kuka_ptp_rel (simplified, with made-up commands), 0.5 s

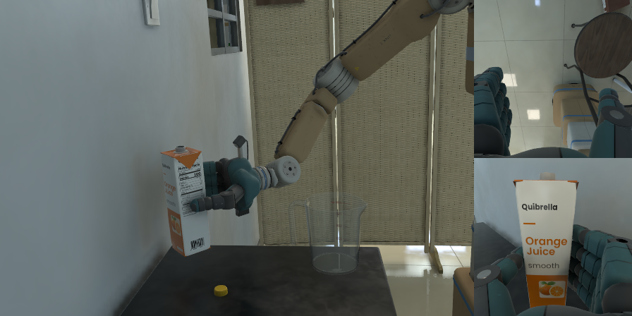R joints -24 50 69 91 39 66, 330 -846 159, 70 -71 -1, -71 -70 0, 62, tips 0 -53 180, 43 34 183, 14 34 183, -14 34 183, -43 34 183. L joints 51 14 60 16 -108 98, 653 241 192, 0 0 -100, 0 -100 0, 156, tips 0 97 180, 43 -93 183, 14 -93 183, -14 -93 183, -43 -93 183. Torso joints 553. Camera 1236 -543 476, -95 -20 -24, -18 98 -7

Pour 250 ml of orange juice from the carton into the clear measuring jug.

R: PTP_REL {A1 -11.99, A2 7.31, A3 15.06, A4 8.87, A5 4.31, A6 -8.53}
R: GRIP(46.9)
L: PTP_REL {A1 -0.04, A2 0.04, A3 0.07, A4 0.04, A5 -0.02, A6 -0.01}
